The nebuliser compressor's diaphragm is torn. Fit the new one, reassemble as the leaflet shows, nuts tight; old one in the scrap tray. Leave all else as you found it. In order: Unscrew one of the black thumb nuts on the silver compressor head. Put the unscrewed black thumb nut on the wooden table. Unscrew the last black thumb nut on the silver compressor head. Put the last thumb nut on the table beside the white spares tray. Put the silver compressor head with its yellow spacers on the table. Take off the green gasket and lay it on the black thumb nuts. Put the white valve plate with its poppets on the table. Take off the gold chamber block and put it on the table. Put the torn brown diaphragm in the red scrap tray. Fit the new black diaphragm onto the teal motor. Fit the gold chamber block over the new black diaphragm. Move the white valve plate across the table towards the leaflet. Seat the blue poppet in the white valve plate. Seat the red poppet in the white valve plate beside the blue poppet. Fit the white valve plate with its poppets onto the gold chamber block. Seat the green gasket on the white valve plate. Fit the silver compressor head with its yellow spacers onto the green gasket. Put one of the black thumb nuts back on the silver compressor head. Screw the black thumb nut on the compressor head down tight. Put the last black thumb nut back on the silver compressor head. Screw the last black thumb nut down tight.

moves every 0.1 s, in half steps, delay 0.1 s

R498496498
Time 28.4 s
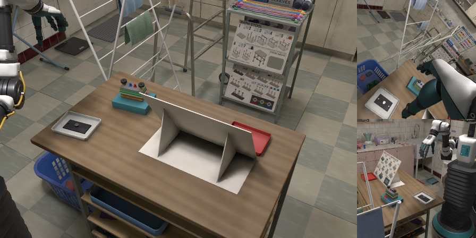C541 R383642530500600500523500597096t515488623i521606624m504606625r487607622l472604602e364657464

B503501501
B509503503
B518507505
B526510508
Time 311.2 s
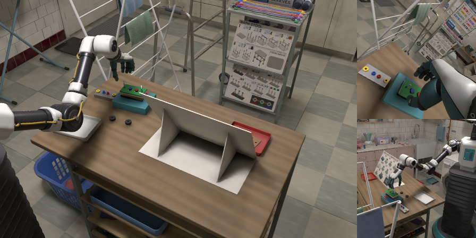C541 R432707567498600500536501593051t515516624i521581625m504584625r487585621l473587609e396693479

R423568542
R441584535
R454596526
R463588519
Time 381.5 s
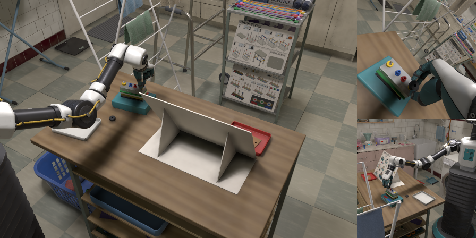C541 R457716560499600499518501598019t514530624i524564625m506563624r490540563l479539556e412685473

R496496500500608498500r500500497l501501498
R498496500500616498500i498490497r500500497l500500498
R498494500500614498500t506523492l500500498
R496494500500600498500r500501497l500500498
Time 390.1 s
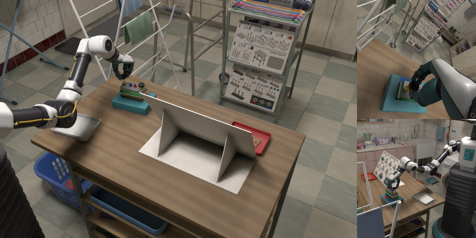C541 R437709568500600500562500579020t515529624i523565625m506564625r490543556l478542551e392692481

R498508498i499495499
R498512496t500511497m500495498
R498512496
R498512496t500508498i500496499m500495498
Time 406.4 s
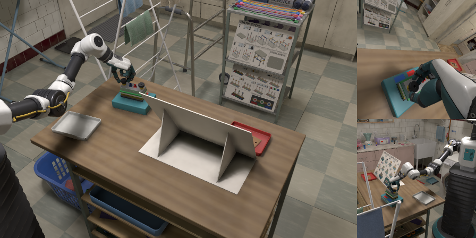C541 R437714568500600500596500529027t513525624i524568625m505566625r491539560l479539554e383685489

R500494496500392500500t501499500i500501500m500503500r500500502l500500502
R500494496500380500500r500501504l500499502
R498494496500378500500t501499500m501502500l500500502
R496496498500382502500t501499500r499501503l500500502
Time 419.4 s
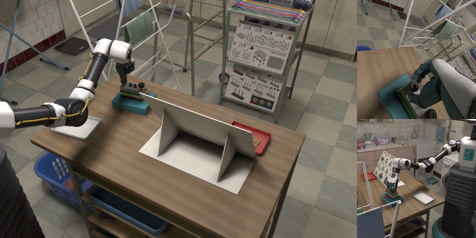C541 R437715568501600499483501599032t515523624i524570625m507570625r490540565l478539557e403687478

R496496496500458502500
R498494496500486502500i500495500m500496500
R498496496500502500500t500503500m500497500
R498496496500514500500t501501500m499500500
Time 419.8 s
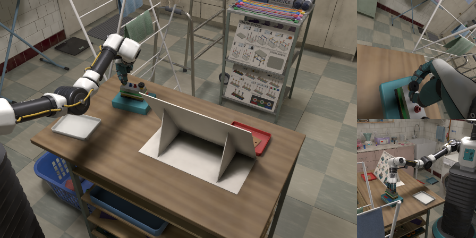C541 R437715568500600499459501591024t515527624i524565625m507566625r490541566l479539560e405678482

R496496496500542500500t501505499i499497499m499498499r500500498l500500499
R498496498500572500500t501510497i499495498m499496498r500500497l500500497
R496498498500592498500t501511497i499494498m500495498
R498496498500602498500i499494499m500495499r500500497l501500497
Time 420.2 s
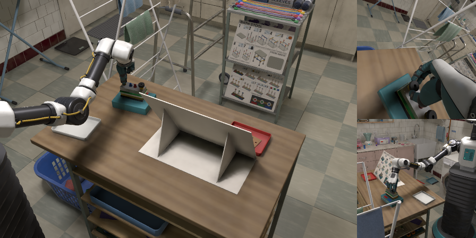C541 R437715568500600499493501600020t515529623i524564625m506564624r490540564l479540558e404686479

R498496498500610498500r500500497
R498496498500618498500l501501498
R498496498500622498500i499494498r500500497l500500498
R498498498500620498500l500500498
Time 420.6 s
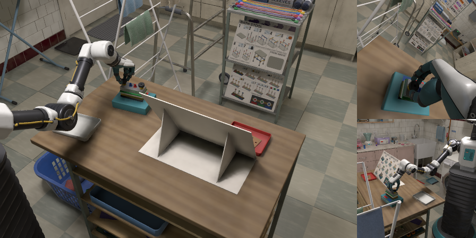C541 R437715568499600500566501575020t515529623i524564625m506564625r490540561l479540555e393694480

R498496498500608498500t501508499i499496499m500497499l500500498
R498494498500570498500t501503500i500499500m500499500r500500501l500501500
Rt500499500i500501500m500501500l500500501
R498496496498502500500t501497500i500503500m500503500
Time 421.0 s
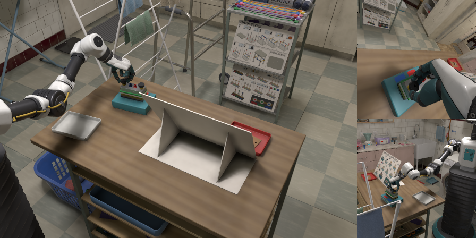C541 R437715568500600500597500523021t514528624i524564625m506564625r490540560l479540553e383686489

R498494496498492500500t501497500i500505500m500504500
R498494498500458500500
R498492498500418500500i500504500m500503500r500500502l501500502
R500494496500390500500t500499500r500500503l501499502
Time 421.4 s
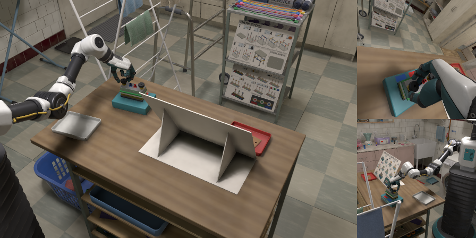C541 R437715568500600500591500541028t515525624i524568625m506568625r490540560l479540554e384687488

R500492496500378500500t500499500m500502500r500501503l501499503
R498496498502376502500t500499500r500500502
R496496498502382502500t500499500r500500502l500500502
R496498498502396502500r500500502l500500502
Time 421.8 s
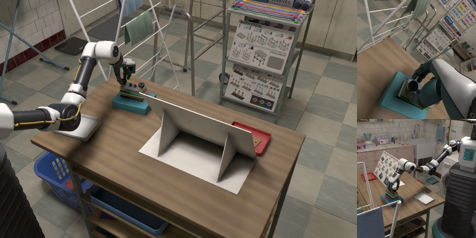C541 R437715568500600499531501595031t515524624i524570625m506570625r490540564l479539557e396693478

R496496498502408502500
R496498498502418502500l500500501
R498496498502432502500t500504500i500495500m500496500
R498496498500462502500
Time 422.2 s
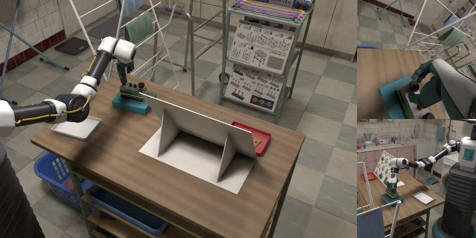C541 R437715568501600500469501595031t515524624i524570625m506570625r490540566l479539559e404684480

Ri500495500m500496500
R496496496500502500500t500499500i499500500m501500500
R496496496500516500500t501504499i499499499m500499499r500500499l500500499
R498496496500546500500t501509498i499497499m500497499r500500497l500500498
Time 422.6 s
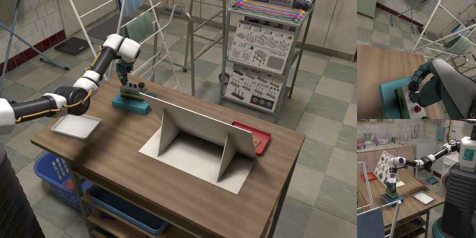C541 R437715568500600499461500592025t515526624i523566625m506567625r490540566l479539559e405678482

R498496498500574498500t501513497i500494498m500494498l501500497
R496496498500592498500t501511498r500500497
R496496498502602498500i499494499r500500497l501501497
R496496498502610498500i499494499
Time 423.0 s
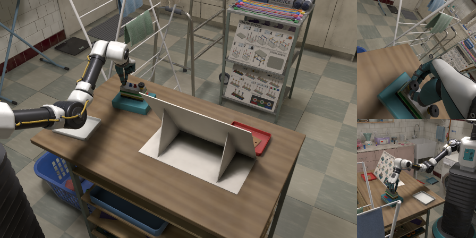C541 R437715568500600499513501599020t514530624i524564625m507565624r491540562l479539556e402689477

R498496500500618500500t503510497r500500497l500500498
R498498500498624500500l500500498
R498496500498618498500r499501497l500500498
R498496498498606496500t502508498i499496499m500497499r500500498
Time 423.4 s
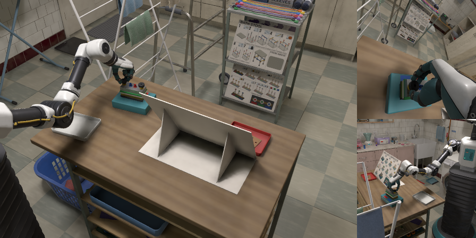C541 R437715568499600500582501558020t514529624i524564625m507564624r491540559l479540553e389693482

R498494498500566496500t501503500i500499500m500499500r500500501l500500501
Rt500499500i500501500m500501500
R498494498498500500500t500497500i500503500m500503500
R498494498498488500500t501497500i500504500m500504500
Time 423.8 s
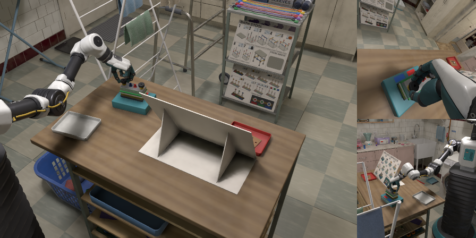C541 R437715568500600500597500522022t513528624i524565625m507565624r491540559l479540554e383685489

R498494498500452500500
R498494496500414500500t501498500i500503500r500500502l500500502
R500492494500388500500m500501500r500500504l500499504
R500492496500378500500t500498500r500500504
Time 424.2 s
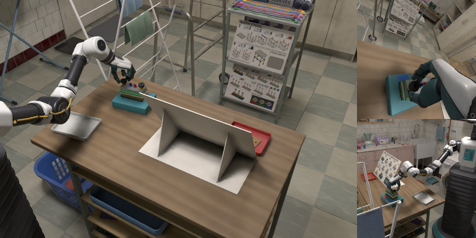C541 R437715568500600499580501559029t515525624i524569625m507569625r491540561l479540555e386690485

R498496498502380500500i500501500m500501500r499500503
R496498498502384502500r500500502l500500502
R496496498502394502500r500500502
R498496498502410502500m500501500
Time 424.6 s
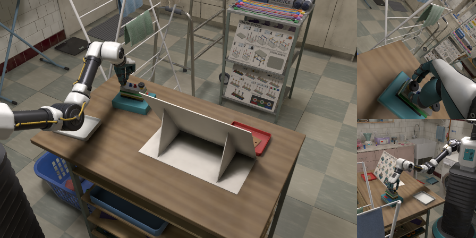C541 R437715568501600499511501599031t514523624i524570625m507570625r490540565l478539559e399692477

R498498498500420502500
R498498498500434502500t501504500i500496500m500496500
Rm500496500
R496496496502494500500t500504500i500496500
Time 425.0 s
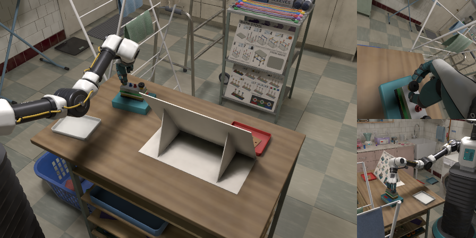C541 R437715568500600499460501592028t515525624i524568625m507568625r490540566l478539559e405679482

Rt500503500i500497500m500497500
Ri499499500m499500500
Rt501506498i499498499m499498499r500500498l501501498
Rt501511497i499496499m500496499r500500497
R498494498500502500500m500496499l501501497
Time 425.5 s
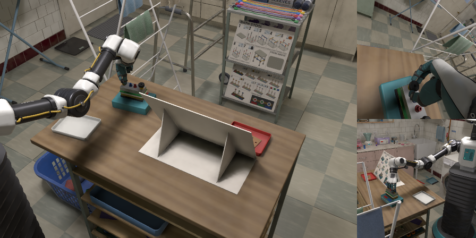C541 R437715568500600500461500592022t515528624i523565625m506566624r490540565l479539559e405679482

R498494498500530500500t501516495i499493498m500494498r500500497
R498496498500566500500t501517495i499492498r500500497l500500498
R496496498500590500500t502519494i499491497m500493497r500500497l500500498
R496496498500602500500r500500497l500500498
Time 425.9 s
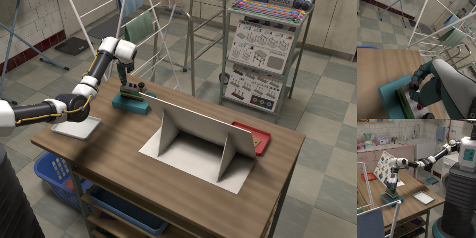C541 R437715568500600499481501598019t515530623i524564625m506564624r490540561l479540556e404685479

R498496500500608498500t503521493i498489497m500490497l500501498
R498496500500618498500r500501497l500501498
R498496498500622498500l500501498
R498496498500622498500
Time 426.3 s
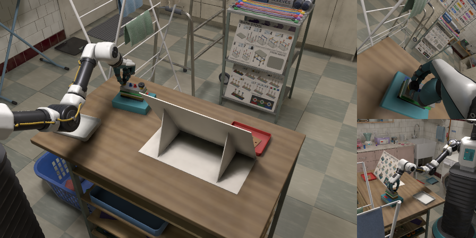C541 R437715568499600500553501585019t514530624i524563625m507564624r490541558l479541553e393694479

R498496498498616498500t503517495i499492498m499493497r499501499
R498494498498580498500t501508498i499497499m500497499
Rt500499500i500501500m500501500r500500501l500500501
R500494496500506498500t500498500i500503500m501502500
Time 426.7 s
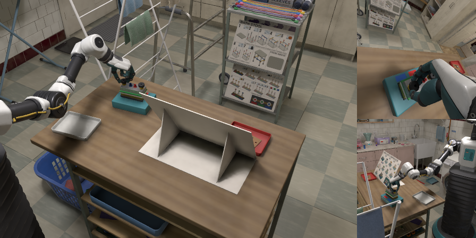C541 R437715568499600500597501526019t514529624i524563625m506564625r490542557l478541552e383686489

R500494496500496498500t501496500i500505500m500504500
R498494496500466500500m500504500
R498492498500426500500t500498500
R498494496500394500500t500498500r500500502l500500502
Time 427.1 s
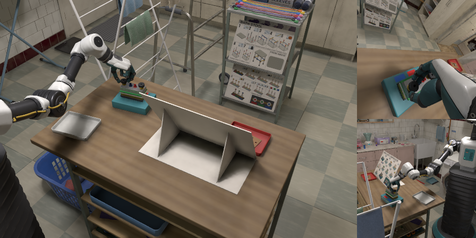C541 R437715568500600500595500531028t514525624i524568625m507568625r490541558l478541553e384687488

R498494498500380500500t501499500i500501500m500501500r500499504l500500503
R498494498500378500500t501499500i500501500l501498504
R498494498502380502500l500499503
R496496498502390502500i500501500r500500502
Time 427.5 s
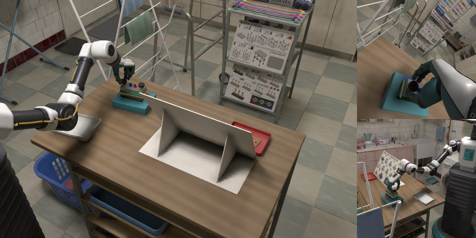C541 R437714568501600499545501589030t515524624i524569625m507569625r490540561l478541556e395693479

R498496498502406502500r500500502l500500502
R496498498500418502500m500501500
R498498498500428502500t500504500i500496500m500496500r500500503l501499502
R498496498502454502500
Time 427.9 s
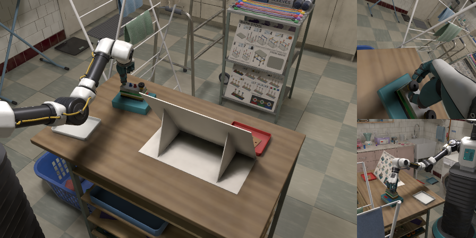C541 R437715568501600499478501598031t515524624i524570625m507570625r490540564l478540558e404684479

R498496496502484502500i500496500
R496496496500502500500t500499500i500501500m500501500
R496496496500510500500t500505499i500498500m500499500r500500499l500500499
R496496498500538500500t501514496i499493498m499494498r500500497l500500498
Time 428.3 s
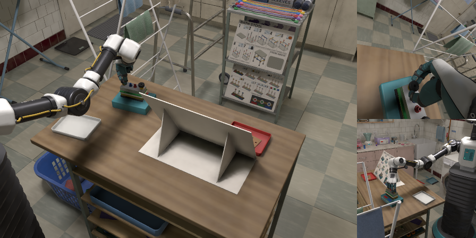C541 R437715568500600500460500592025t515527624i524566625m507566625r490540566l479539559e406678482

R498498498500570500500t502523493i498489497m499489496l501500497
R496496498500590500500i499490497r500500497
R496496498500600498500t503521493i499490497m500491497r500500497l501501497
R496496500500608498500
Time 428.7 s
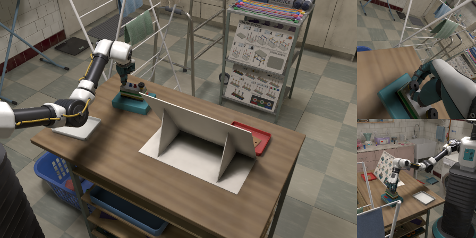C541 R437715568500600499500501600019t514530623i524564625m506564624r491540563l479539557e402689477

R498496500500616498500r500500497l500500498
R498496500500620498500r499500497l500500498
R498496500500618498500
R498496498500612498500t504519494i498491498m500492497l500500498
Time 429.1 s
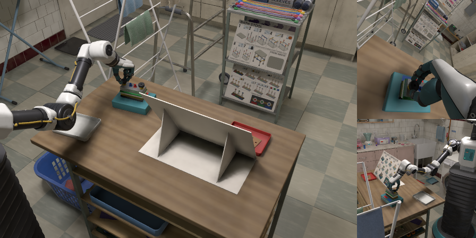C541 R437715568499600500571501570018t514530623i524564625m506564624r490540559l479540554e390693481

R498496498500578498500t502509498i499496499m500496499l501500500
R500494498t500499500i500501500m500501500r501500501l500500501
R500494498498506498500t500498500i500503500m500502500
R498494498498496498500t500496500i500505500m500504500
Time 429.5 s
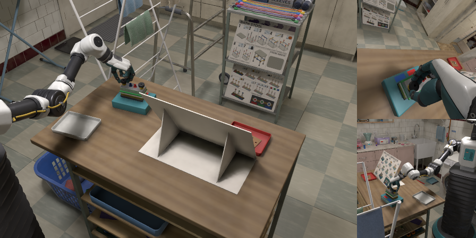C541 R437715568500600501597500523020t514529624i524564625m506564625r490540558l479540553e383685489

R498494498500466500500
R498492498500424500500i500501500
R500492496500394500500t501498500i500501500m500502500r499500502l500500502
R498492496500378500500l500499504
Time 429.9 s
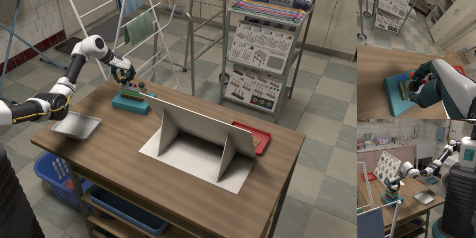C541 R437715568500600499589500546028t513525624i524569625m506568625r491540559l479540554e385690486

R498496496500378500500
R498496498502382502500i500501500r500500502l501500503
R496496498502392502500m500501501r500500502
R498496500502406502500t501499501r500500502l500500502
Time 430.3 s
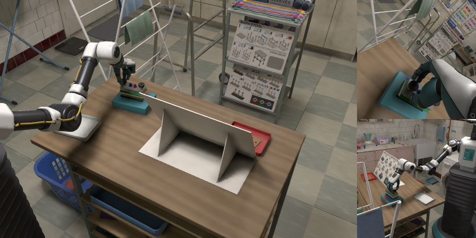C541 R437715568501600499526501597030t514524624i524569625m506570625r490540562l479539558e398692478

R498498498500416502500r500500502
R498498498500426502500t500504501i500496501m500494500r500500503l500500501
R496496496502456502500t500506500
Ri500495500
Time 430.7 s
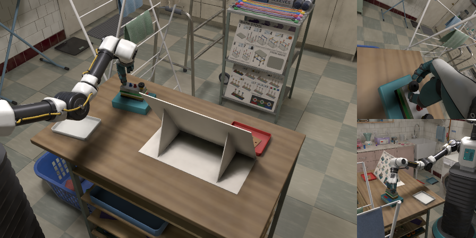C541 R437715568501600499465501594030t515524625i524569625m506569626r490540565l478539560e405680482

R498496496500502500500t500505499i499498499m500498499
R498494498500510500500t501512497i499496499m500495498r500501498l500500498
R498496498500538500500t502518495i499493498m499492497r500500497l501500497
R498496498500570500500t502520493i499492497m499491496r500500497
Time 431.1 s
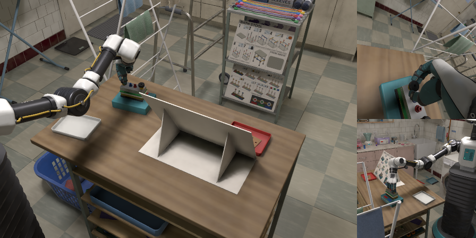C541 R437715568500600499462501592022t515529624i524565625m506565625r490540566l479539559e405679482

R496496498500590500500t502518494r500500497l501501497
R496496498500602498500t502518494i498491498m500491497r500500497
R496496500500610498500t502519494i498490498r500500497l500500498
R498496500500616498500t502521493i498489497m500490496r500500497l500500498
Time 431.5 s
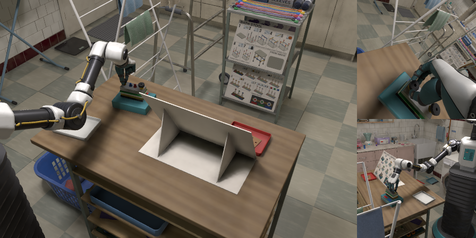C541 R437715568500600499518501598019t515530624i524564625m506564625r490540561l479540555e400692477

R498496498500618498500t502518495i499491498m500492497l500500498
R498496498500618498500t502513496i499494498m500494498r500501497l500501498
R498496498500614498500t501509498i500497499m500496499
R498494498498580496500t501504499i500499499m500498499r500500499
